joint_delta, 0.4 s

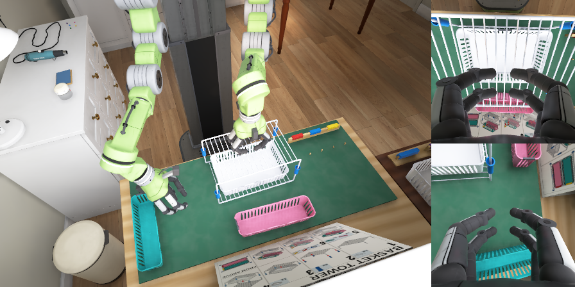R joints 19 -3 66 36 64 -116 28, 575 -249 129, 21 39 -90, 98 -12 18, 23, tips 19 -20 146, 18 19 146, -18 19 146, -18 -20 146. L joints -25 -8 73 47 57 -145 -8, 485 13 174, 1 0 -100, 0 100 0, 20, tips 19 18 130, 18 -18 130, -18 -18 131, -18 18 131. Torso joints 705. Base. Camera 939 -179 870, -58 11 -80, 28 96 -8

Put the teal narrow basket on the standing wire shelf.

R488488538482382549742501t500500500i500500500m500500500r500500500 L615464548508539453423499t500501500i500500500m500500500r500499500 B500500500
